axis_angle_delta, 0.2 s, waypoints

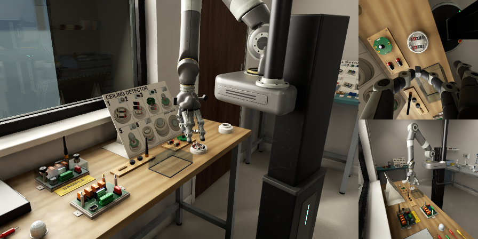R 358 103 119, 1 2 -100, -96 28 0, 9, tips 0 -18 175, 30 94 176, 0 14 178, -30 94 176. Base. Camera -462 858 550, 71 -62 -32, -66 -75 1

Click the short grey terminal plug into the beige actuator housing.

position: -0.2 6.2 0.4; rotation: -0.03 -0.21 0.98 4.6; gripper: 0.0; thumb: 0.0 1.6 -0.6; index: 0.0 0.0 0.0; middle: 0.0 -2.4 -1.1; ring: 0.0 0.0 0.0
base: 0.0 0.0 0.0
